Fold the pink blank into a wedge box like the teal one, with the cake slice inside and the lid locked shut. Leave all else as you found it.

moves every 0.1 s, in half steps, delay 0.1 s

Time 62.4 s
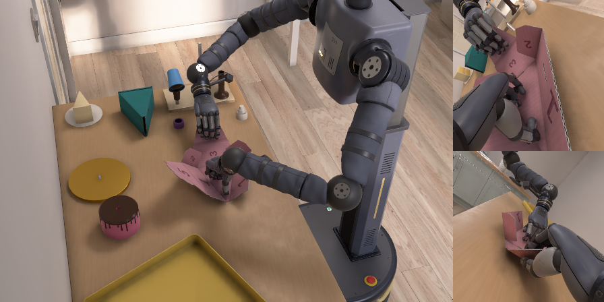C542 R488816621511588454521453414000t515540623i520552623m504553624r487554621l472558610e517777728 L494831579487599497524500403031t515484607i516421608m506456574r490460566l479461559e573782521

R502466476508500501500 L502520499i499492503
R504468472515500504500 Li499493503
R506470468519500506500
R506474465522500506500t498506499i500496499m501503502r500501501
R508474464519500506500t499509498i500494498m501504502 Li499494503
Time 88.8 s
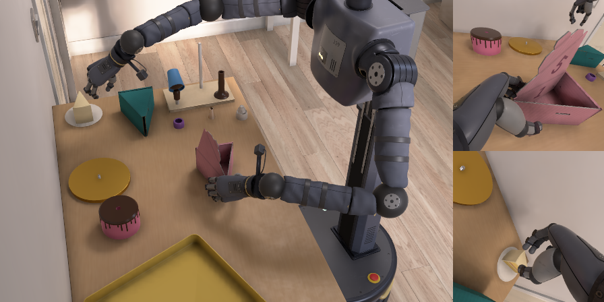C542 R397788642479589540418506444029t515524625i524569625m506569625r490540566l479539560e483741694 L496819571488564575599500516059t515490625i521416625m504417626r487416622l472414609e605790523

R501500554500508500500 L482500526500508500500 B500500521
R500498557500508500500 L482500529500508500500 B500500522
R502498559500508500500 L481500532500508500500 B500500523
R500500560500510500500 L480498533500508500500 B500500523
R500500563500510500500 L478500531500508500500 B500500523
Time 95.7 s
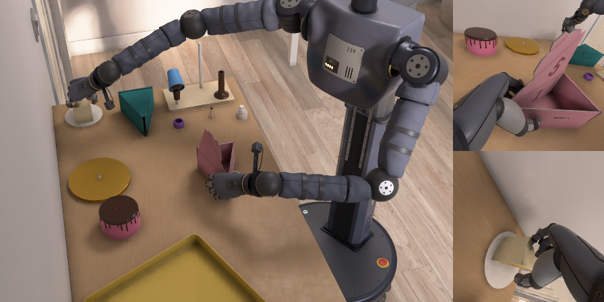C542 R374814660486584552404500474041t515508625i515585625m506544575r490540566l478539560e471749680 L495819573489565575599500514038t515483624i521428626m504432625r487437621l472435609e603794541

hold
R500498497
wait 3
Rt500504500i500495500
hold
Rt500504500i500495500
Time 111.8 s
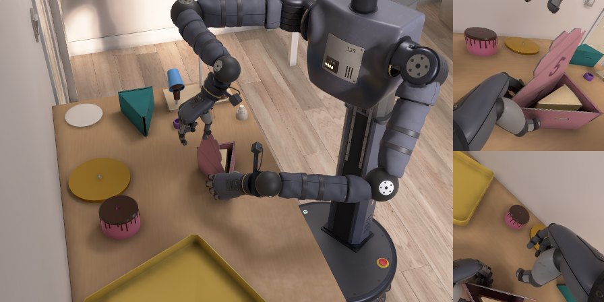C542 R475777570500600500408500461028t515517624i515577625m506544574r490540566l479539559e467726655 L495819573489565575599500514038t515483625i521429626m505432625r487438621l472435609e603794541

R501500502
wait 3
R502500499
R503500498 L503500498 B500500499
R503500498 B500500497
R502500496 L502500496500498500500 B500500494
R504500495 L502500496 B500500492
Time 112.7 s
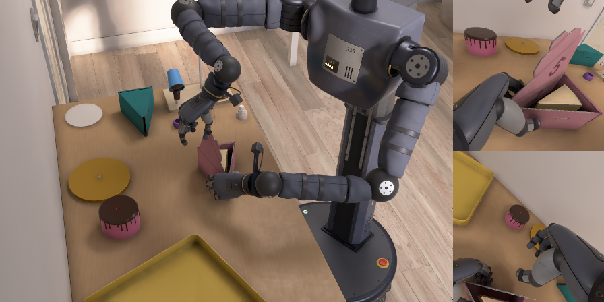C542 R475777570500600500408500461028t515517624i515577625m506544574r490540566l479539559e467726655 L495819573489565576599500514038t515483625i521429626m505432625r487438621l472435609e604794541

R505498494500498500500 L504500495 B500500491
R504498489500496500500 L507500492500498500500 B500500490
R506500485500496500500e502492489 L509500488500496500500 B500500488
R510500483500496500500 L511500484500496500500 B500500487
R513498480500496500500 L511500484500496500500 B500500485
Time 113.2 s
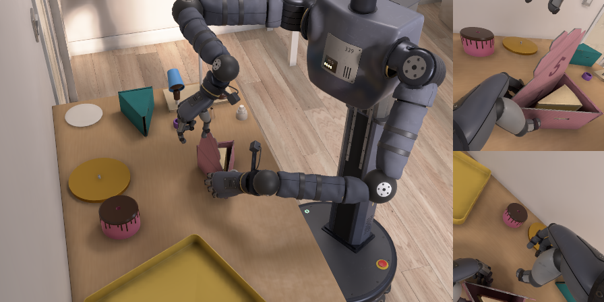C542 R474777572500600500407500462028t515517624i515577625m506544574r490540566l479539559e468725658 L494819575490565576599500513038t515483625i521429626m505432625r487438621l472435609e602795540

R513500478500496500500 L511500482500494500500 B500500484
R512502476500494500500 L512500479500494500500 B500500483
R515500474500492500500 L515500476500494500500 B500500482
R517500472500494500500 L516500475500494500500 B500500480
R517500470500494500500 L516500475500492500500 B500500479
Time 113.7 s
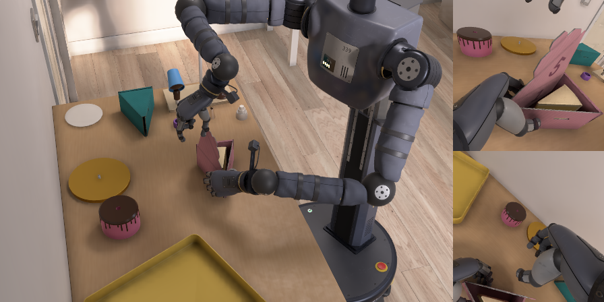C542 R474777574500600500407500463028t515517624i515577625m506544574r490540566l479539559e470725660 L493819576491565576599500512038t515483625i521429626m505432625r487438621l472435609e601795538

R518500467500492500500 L518500474500492500500 B500500479
R519498466500492500500 L518500471500492500500 B500500478
R520498463498492501500 L520500470500492500500 B500500477
R520500463498492501500e506494465 L520500467500492500500 B500500477
R521500462499490498500 L520500467500492500500 B500500477
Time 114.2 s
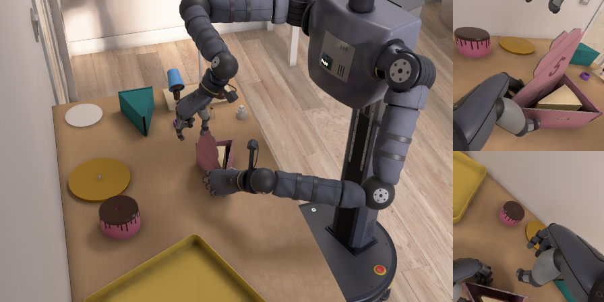C542 R473777575500600500406500465028t515517624i515577625m506544574r490540566l479539559e473726662 L492819577492565576599500511038t515483625i521429626m505432625r487438621l472435609e600796535

R522498459499490498500 L520500467500492500500 B500500476
R520500460500492500500 L520500467500490500500 B500500476
R520500460500490500500 L520500467500490500500 B500500476
R523500460500490500500 L522500466500492500500 B500500476
R523500460500490500500 L522500466500492500500 B500500476
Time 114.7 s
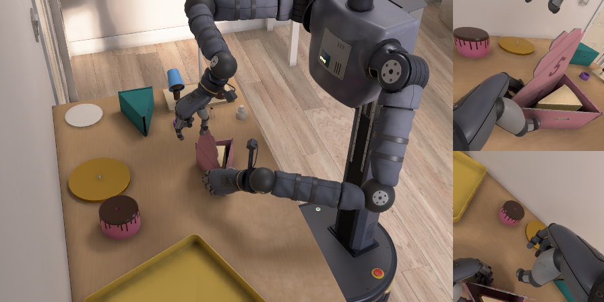C542 R473777575500600500407500465028t515517624i515577625m506544574r490540566l479539559e477726663 L492819578492565576599500510038t515483625i521429626m505432625r487438621l472435609e599795532

R522500459498490501500 L522500466500490500500 B500500477
R522500459498492501500e508494467 L522500466500490500500 B500500477
R523500460500492500500 L522500466500492500500 B500500478
R521498462500492500500 L522500466500492500500 B500500479
R521500462500490500500 L520500467500490500500 B500500480
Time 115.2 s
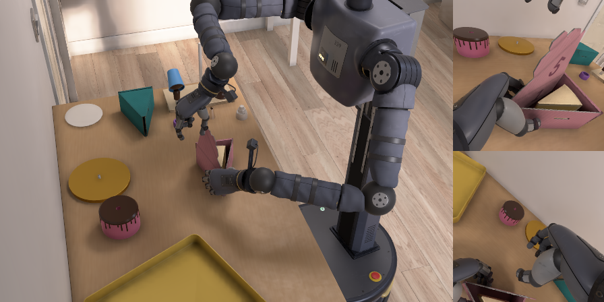C542 R473777575500600500406500465028t515517624i515577625m506544574r490540566l479539559e482725664 L492819577492565576599500510038t515483625i521429626m505432625r487438621l472435609e598793528

R520500463500490500500 L519500468500492500500 B500500480
R518500464500492500500 L518500471500492500500 B500500481
R518500467500494500500 L518500471500492500500 B500500483
R519500468500494500500 L517500472500494500500 B500500485
R517500470498492501500 L515500474500494500500 B500500486
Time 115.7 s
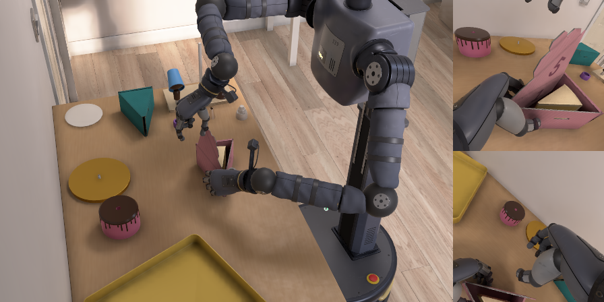C542 R473777574500600500407500464028t515517624i515577625m506544574r490540566l479539559e486726664 L493819577492565575599500511038t515483625i521429626m505432625r487438621l472435609e599792525

R514500472498492501500 L515500476500494500500 B500500486
R512500476500494500500e506496481 L514500479500494500500 B500500488
R512500479500496500500e505492484 L511500482500494500500 B500500490
R512500479500496500500 L512500483500496500500 B500500492
R511500482500496500500 L511500484500496500500 B500500493
